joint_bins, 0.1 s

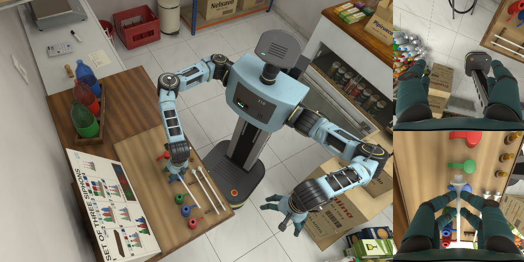R joints 96 19 -94 76 -86 94 70, 529 -81 118, -2 -8 -100, -97 25 0, 3, tips 19 -9 131, 19 10 131, -19 9 131, -19 -10 131. L joints 143 57 -126 89 116 -101 116, 465 348 289, 0 0 -100, 0 -100 0, 112, tips 19 66 131, 19 -66 131, -19 -66 131, -19 66 131. Torso joints 687. Base. Camera 867 230 1165, -45 -31 -84, -64 76 7

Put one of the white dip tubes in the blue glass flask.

134 131 127 124 127 136 113 0 128 128 128 128 128 128 128 128 128 128 128 128 128 128 128 128 128 128 128 255 128 128 128 128 128 128 128 128 128 128 128 128 128 128 128 128
